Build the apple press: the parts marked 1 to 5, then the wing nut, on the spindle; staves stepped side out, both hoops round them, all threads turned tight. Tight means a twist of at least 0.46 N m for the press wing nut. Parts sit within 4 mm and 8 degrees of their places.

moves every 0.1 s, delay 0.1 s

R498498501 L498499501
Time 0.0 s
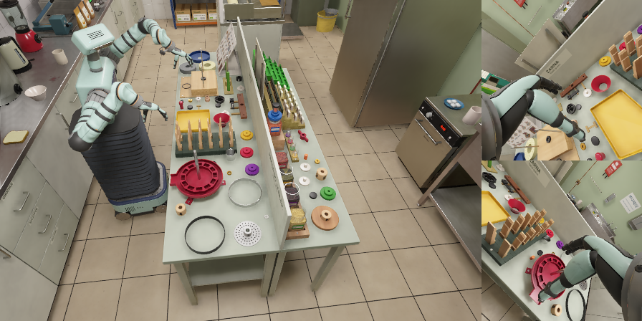C548 R400711506500600500597500523081t513490603i518589604m503590605e328708466 L417707622500600500403500476081t513510603i518411604m503410605e356673681

B500498500
L499498501 B501494499
B501489499
B502482499
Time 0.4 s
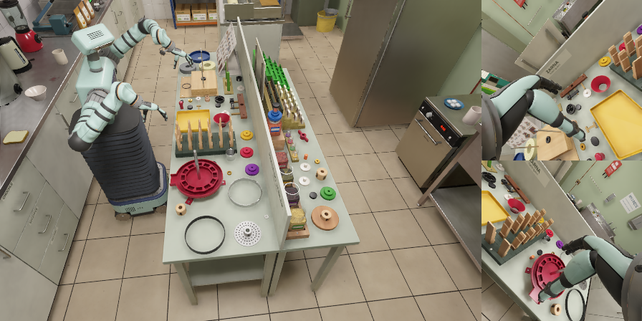C548 R400711505500600500597500523081t513490603i518589604m503590605e328708465 L417706621500600500403500477081t513510603i518411604m503410605e356673680

B503476498
R500500497 B503471497
B504465496
B505460496
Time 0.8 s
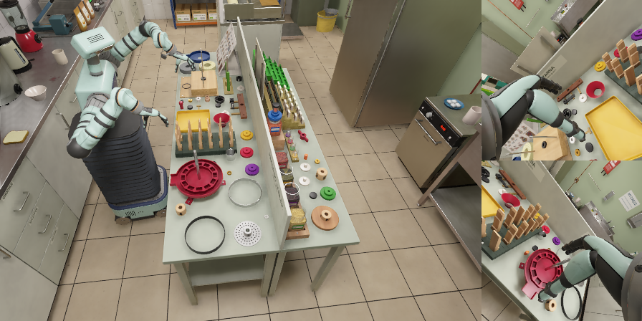C548 R404711491500600500597500522081t513490603i518589604m503590605e331708451 L422707607500600500403500477081t513510603i518411604m503410605e362673666

B505456496
B505451496
B506446495
B506443494
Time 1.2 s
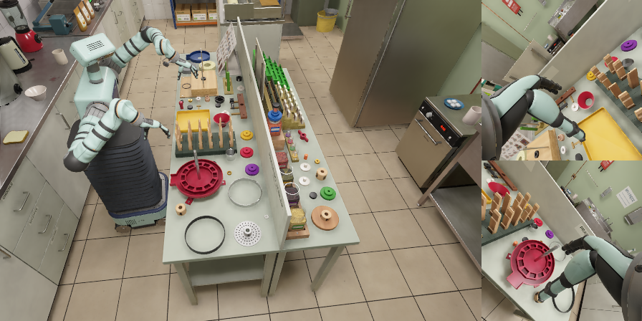C548 R410711470500600500598500521081t513490603i518589604m503590605e337708430 L429706585500600500402500479081t513510603i518411604m503410605e370673645

B506440494
B507437494
B507434494
B507431494
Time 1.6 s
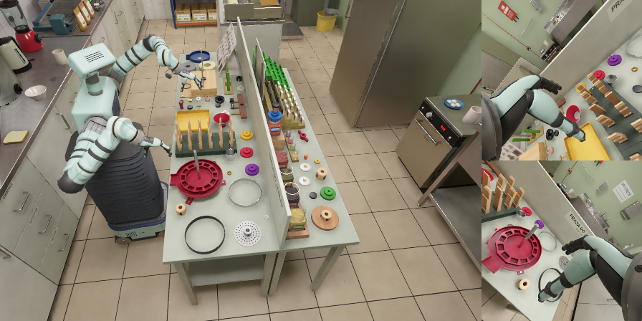C548 R416711445500600500598500520081t513490603i518589604m503590605e341708410 L437706560500600500402500480081t513510603i518411604m503410605e378673625

B508430493
B508429493
B508428493
B508428493
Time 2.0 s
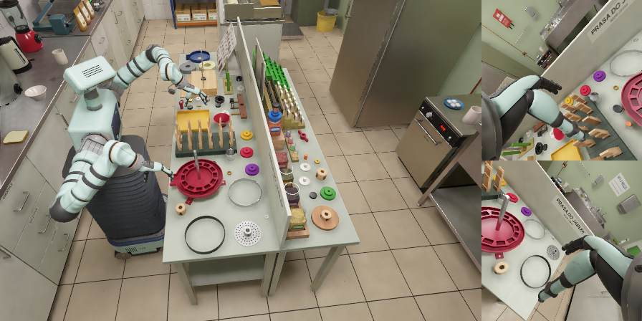C548 R423711412499600500598500518081t513490603i518589604m503590605e348708380 L447707527500600500402500482081t513510603i518411604m503410605e388673594

B508429493
B507430494
B507431494
B507432494
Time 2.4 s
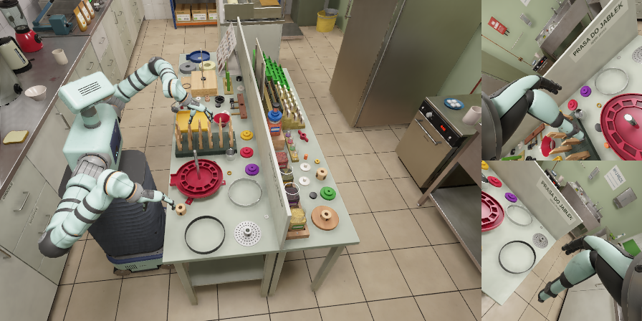C548 R430711380499600500599500516081t513490603i518589604m503590605e354708349 L456707494500600500401500484081t513510603i518411604m503410605e399673562

B507435494
B507438494
B506441494
L498499503 B506444494
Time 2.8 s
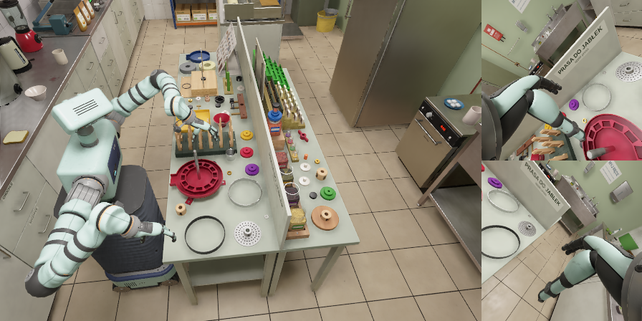C548 R436711347499600500599500514081t513490603i518589604m503590605e360708314 L465707461500600500401500486081t513510603i518411604m503410605e410673526

B506449495
B505453496
B505457496
B504462496
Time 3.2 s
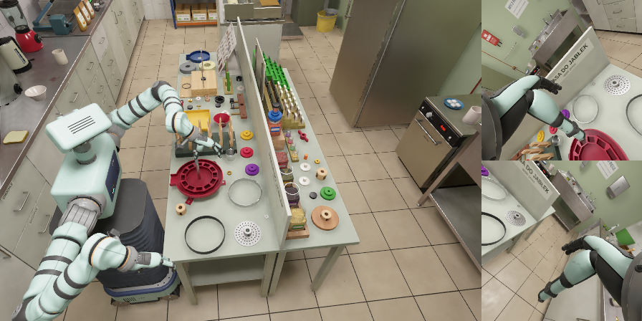C548 R440711325500600500599500512081t513490603i518589604m503590605e364708293 L470707438500600500401500488081t513510603i518411604m503410605e416673505

B504468497
B503474498
B502479498
B502484498
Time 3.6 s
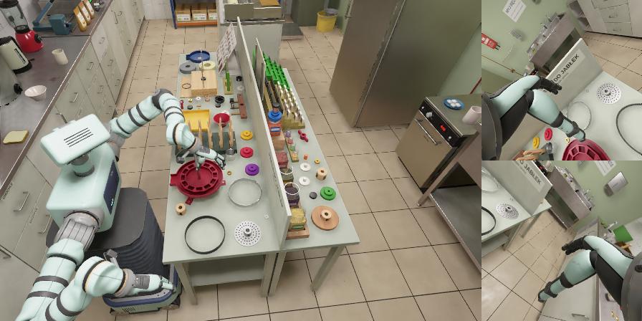C548 R442711312499600500599500511081t513490603i518589604m503590605e365708281 L473707425500600500401500489081t513510603i518411604m503410605e419673492

B501490499
hold
hold
hold
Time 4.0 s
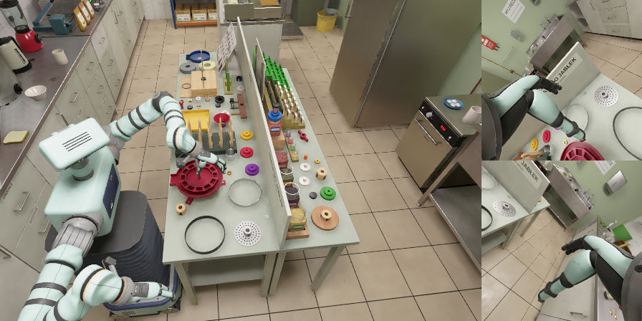C548 R442711310500600500599500511081t513490603i518589604m503590605e366708279 L473707423500600500401500489081t513510603i518411604m503410605e420673489

hold
hold
hold
Re503502500
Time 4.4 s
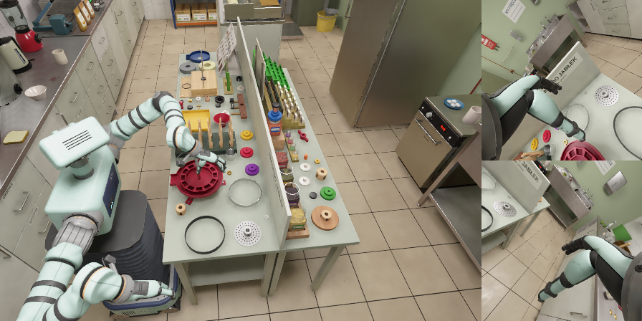C548 R442711310500600500599500511081t513490603i518589604m503590605e365708279 L473707423500600500401500489081t513510603i518411604m503410605e420673489

Re507509499
Re511513499
Re515513500
Re514513500
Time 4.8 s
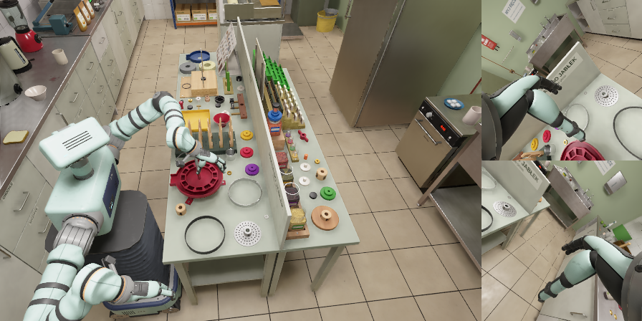C548 R442711310500600500599500511081t513490603i518589604m503590605e370713279 L473707423500600500401500489081t513510603i518411604m503410605e420673489

R500500502t500503501i500497501m500497500e513513500
R505506509501500500500t500509501i500491501m500491500e512507501
R513512518502500500500t500512501i500489501m500488500e510503500
R520519526504499500500t500512500i500488500m500488500
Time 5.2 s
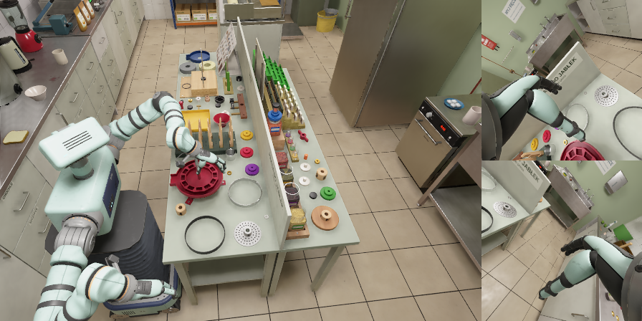C548 R444714313499600501599501511076t513495605i518583606m503584605e374716279 L473707423500600500401500489081t513510603i518411604m503410605e420673489

R525524532505499500500t500506500i500496500m500497500
R527527534506499500500t500506500i500496500m500497500
R528527534506499500500t500503500m500497500
R528527535507499500500t500503500i500496500m500495500
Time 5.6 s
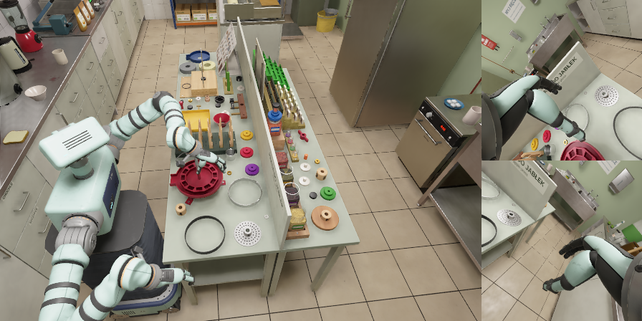C548 R457726328497600509599501513057t513505605i518574606m503576605e381712280 L473707423500600500401500489081t513510603i518411604m503410605e420673489

R528527535508499500500t500502500i500499500m500499500e519479506
R528527533508500499500t500511500i500494500m500497500e525490507
R528527532509500499500t500501500i500499500m500498500e535519507
R529527534509499500500t500507500i500495500m500496500e540541509
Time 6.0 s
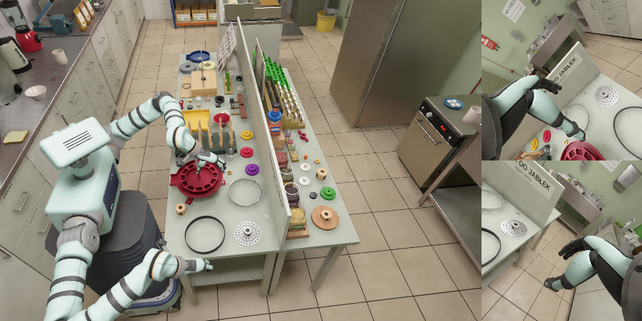C548 R469739343496598521599501513047t513512605i518570606m503573605e392709283 L473707423500600500401500489081t513510603i518411604m503410605e420673489

R529528535509499500500t500495500i500502500m500499500e541546515
R528528536508499500500t500496500e537546519
R528528536508499500500
R528528535508499500500i500501500
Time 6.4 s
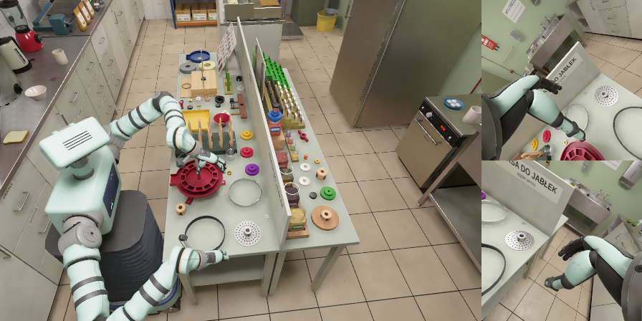C548 R482752359494594532599501515051t513508605i518572606m504571605e409728292 L473707423500600500401500489081t513510603i518411604m503410605e420673489

R528528535508499500500
R528528534508500500500
R529529534508500500500
R529529534508499500500
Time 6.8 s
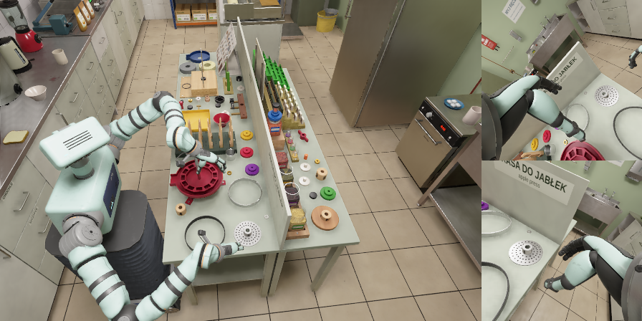C548 R495765374492590543599501517052t513507605i518572606m504571605e419742305 L473707423500600500401500489081t513510603i518411604m503410605e420673489

R528529534508500500500
R527529535507500500500
R526529534506500500500
R523530533505500500500
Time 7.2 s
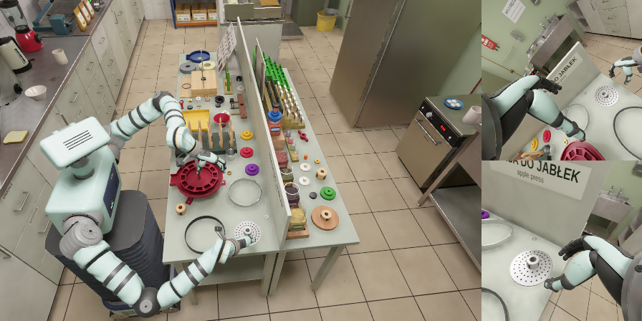C548 R507778389489585552598501519052t513507605i518572606m504571605e427751321 L473707423500600500401500489081t513510603i518411604m503410605e420673489

R518528530505500500500
R511523522
R504516514502501499500
R500508507
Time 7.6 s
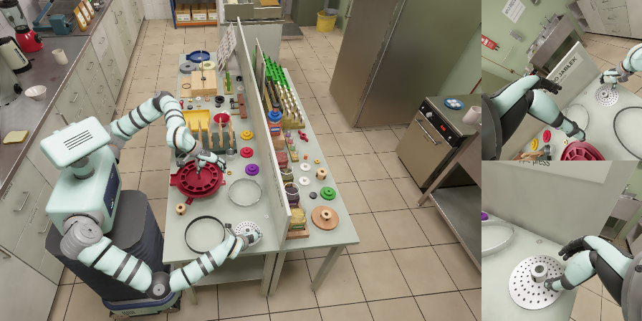C548 R512788400489582556598500519052t513507605i518572606m504571605e430755333 L473707423500600500401500489081t513510603i518411604m503410605e420673489

hold
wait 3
R499498500
hold
R498497500
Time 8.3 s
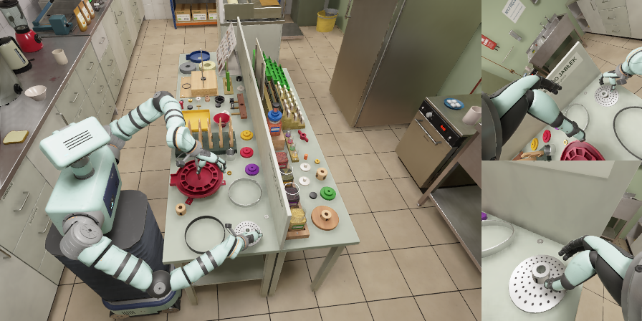C548 R512789400489582557598500518052t513507605i518572606m504571605e430755333 L473707423500600500401500489081t513510603i518411604m503410605e420673489

R497496500
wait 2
R499498501
hold
R499501504
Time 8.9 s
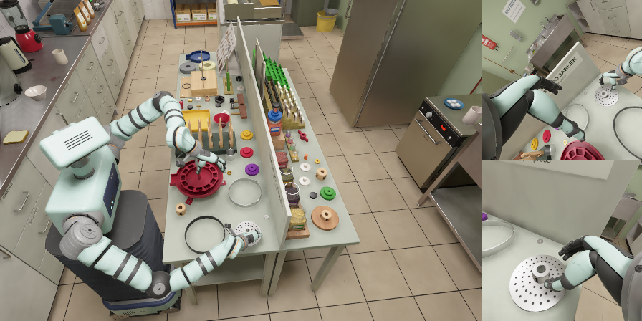C548 R512788400489582557598500518052t513507605i518572606m504571605e430755333 L473707423500600500401500489081t513510603i518411604m503410605e420673489

R498507509
R497513512t500504500i500496500m500495500
R496515513
R496515513t500504500m500495500
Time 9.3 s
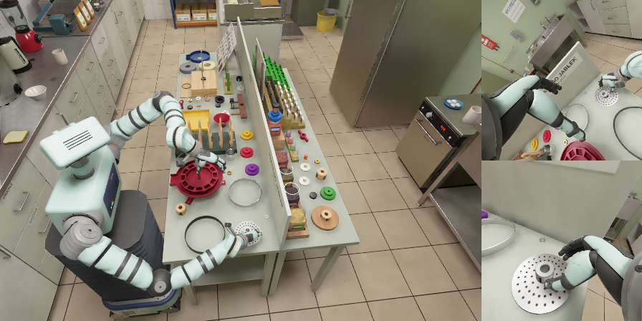C548 R512793404489582557598500518049t513508605i518570606m504569605e430757337 L473707423500600500401500489081t513510603i518411604m503410605e420673489

R497513511t500504500i500495500m500495500
R498509508499500500500t500504500i500495500m500495500
R498503504t500504500i500495500m500495500
R498499502t500504500i500494500m500495500
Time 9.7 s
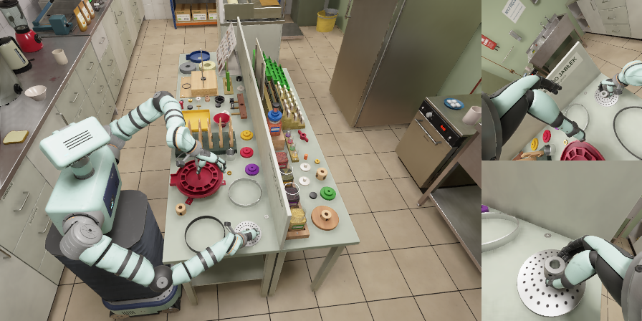C548 R511798407489582556598500518040t513512605i518565606m504564605e429759340 L473707423500600500401500489081t513510603i518411604m503410605e420673489

Rt500504500i500494500m500499500
Rt500501500i500494500
Rt500507499i500495499m500498499
Rt501515497i500491498m500494499
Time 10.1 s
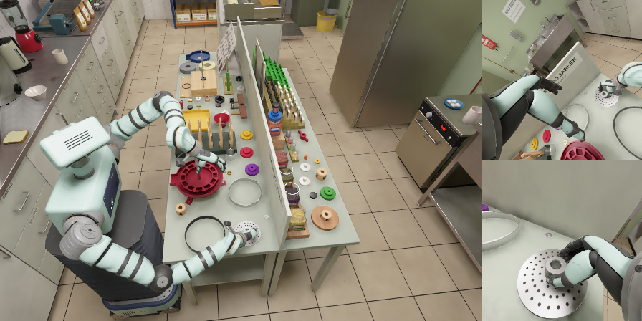C548 R511798408489582556598500518034t513514605i518561606m504561605e429759340 L473707423500600500401500489081t513510603i518411604m503410605e420673489

Ri500492498m500495499
Rt501511498i500493498m500497499
R498492500t501514497i499491498m500496499
R496481501t501515497
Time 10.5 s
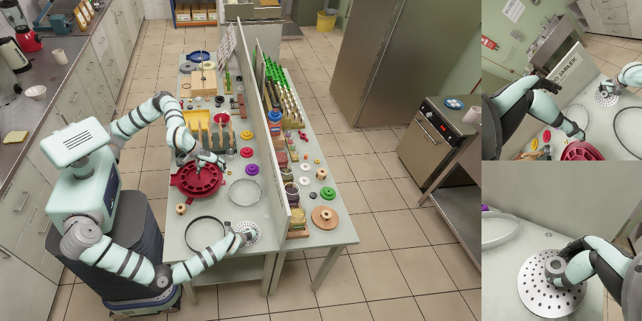C548 R511798408489582556598501518032t513516605i518561606m503560605e429759340 L473707423500600500401500489081t513510603i518411604m503410605e420673489

R490468505t502517496i499489497m500495498
R481458510t503519495i500487496m500494498
R472455514t503521495i500485496m500493498
R465459518500501500500
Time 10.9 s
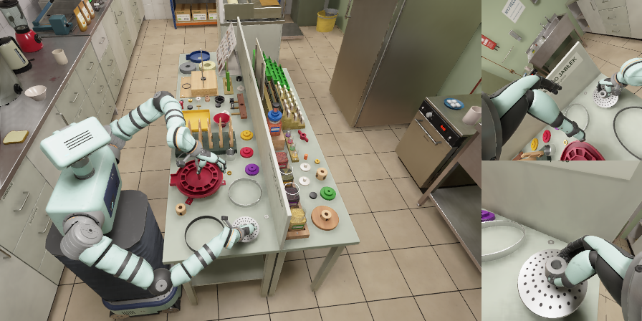C548 R505785410490582556598500518031t512517604i518560605m503560605e429756334 L473707423500600500401500489081t513510603i518411604m503410605e420673489

R461464521i499486496
R459466522
R459466522501500500500
R459466521501501500500
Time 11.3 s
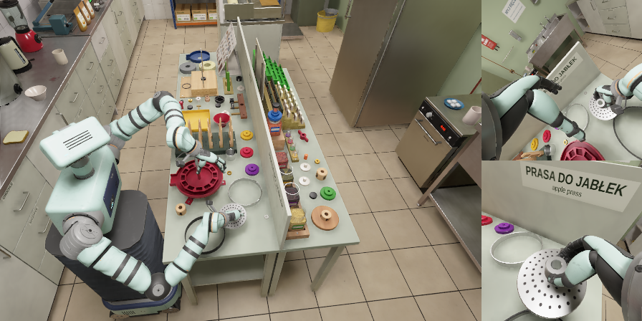C548 R491772418491582556599500517031t512516604i518560605m503559605e429756331 L473707423500600500401500489081t513510603i518411604m503410605e420673489

R460465520
R461463519500500501500
R462461519500500501500
R463461520
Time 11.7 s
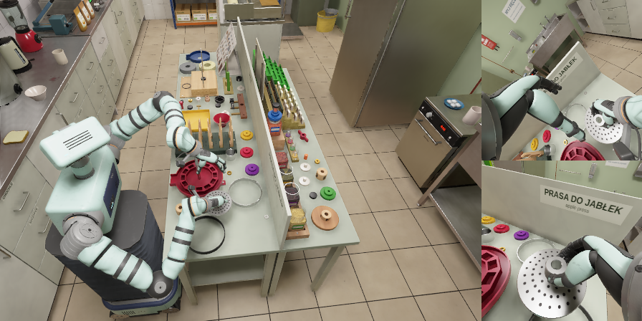C548 R472755427492582557599500515031t512516604i517560605m503559605e433750334 L473707423500600500401500489081t513510603i518411604m503410605e420673489

R465462524500501500500
R468463530
R472466536
R477469541500500501500e514474545
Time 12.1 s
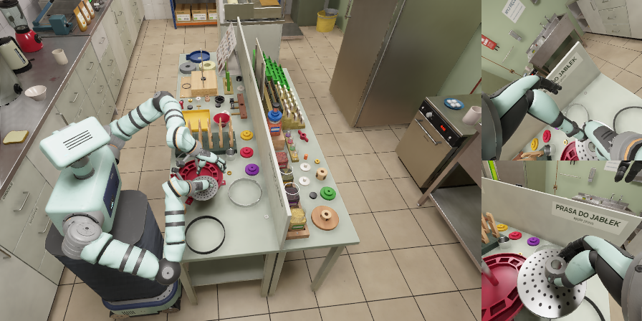C548 R458740438493582557599499514031t512516604i517560605m503559605e441739347 L473707423500600500401500489081t513510603i518411604m503410605e420673489

R482473545e510476549
R486476548500501500500t504521494m501494498e505477550
R489479550e500478550
R490482551e497474546
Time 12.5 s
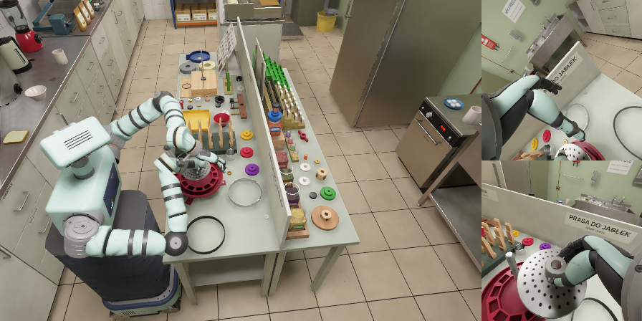C548 R450729458493582556599500513031t512516604i517560605m503559605e443728370 L473707423500600500401500489081t513510603i518411604m503410605e420673489

R491488547e496472538
R493494540e494481531
R495499528501501500500
R497502514
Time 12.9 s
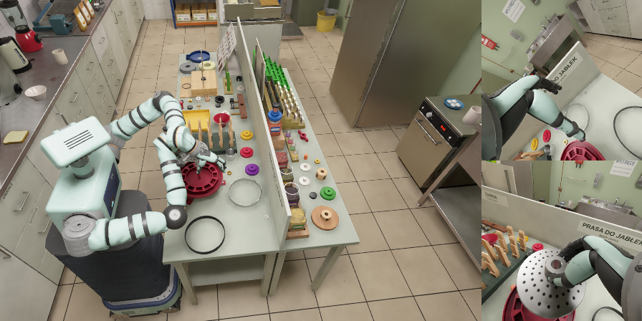C548 R447726478493583556599500512031t513517604i518560605m503559605e440719384 L473707424500600500401500489081t513510603i518411604m503410605e420673489

R499502503
hold
hold
hold
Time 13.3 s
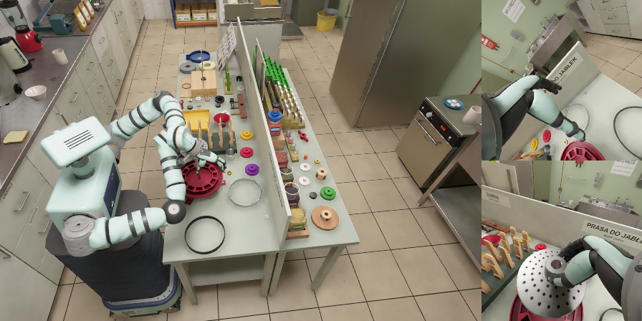C548 R447728480493582556599501512031t513517604i518560605m503559605e440720385 L473707423500600500401500489081t513510603i518411604m503410605e420673489

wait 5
R499498498
hold
hold
hold
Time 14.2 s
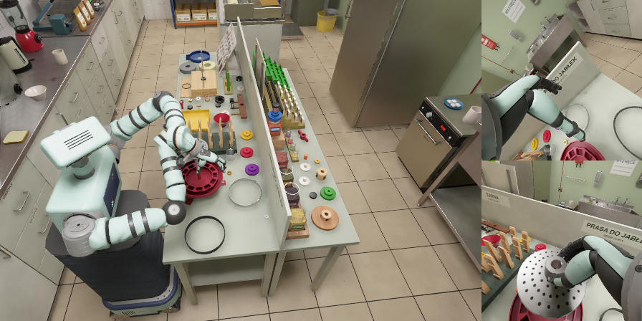C548 R447728480493582557599501512031t513517604i518560605m503559605e440720385 L473707423500600500401500489081t513510603i518411604m503410605e420673489

R499501499498500499500
R500506499496500498500
R499509498497500499500
R499511498
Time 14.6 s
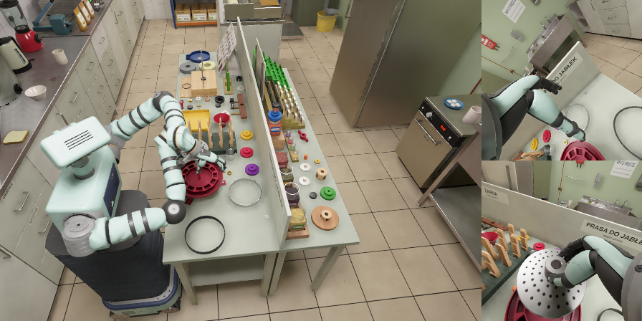C548 R447730480494584554599499512031t513517604i518560605m503559605e440720385 L473707423500600500401500489081t513510603i518411604m503410605e420673489

R499514499499500500500
R499518499t502520495
R499526499
R498534499
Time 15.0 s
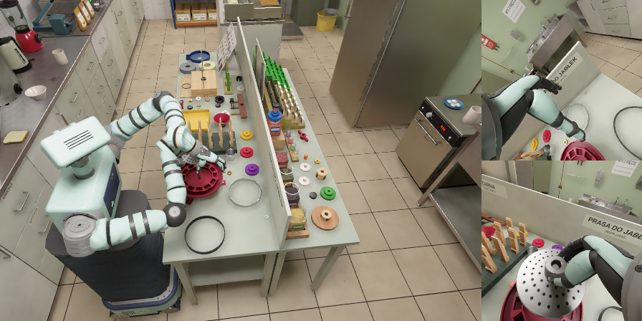C548 R447741480494585552599500512031t513517604i518560605m503559605e439726384 L473707423500600500401500489081t513510603i518411604m503410605e420673489

R498538498
R499539498
R499539499
R499539499
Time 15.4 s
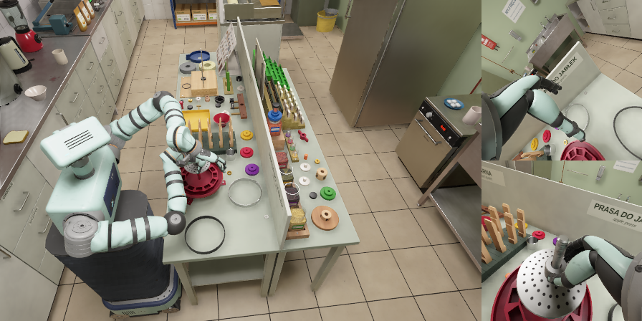C548 R447759480494585552599500512031t513517604i518560605m503559605e437737382 L473707423500600500401500489081t513510603i518411604m503410605e420673489

R499539499e494519494
R498539499e494517495
R499536499e494516496
R499531498e494514497
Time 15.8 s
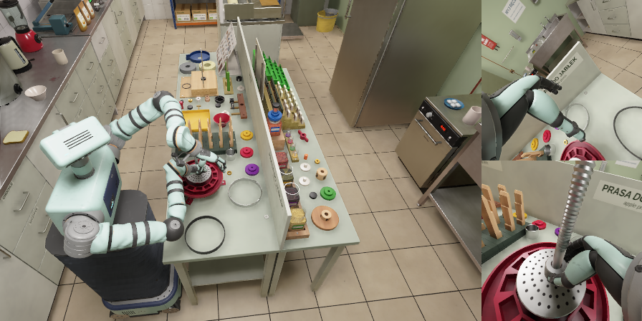C548 R447777480494585552599500512031t513517604i518560605m503559605e434746380 L473707423500600500401500489081t513510603i518411604m503410605e420673489

R499521498e496510498
R499512499e498506499
R499505499e499502500
hold
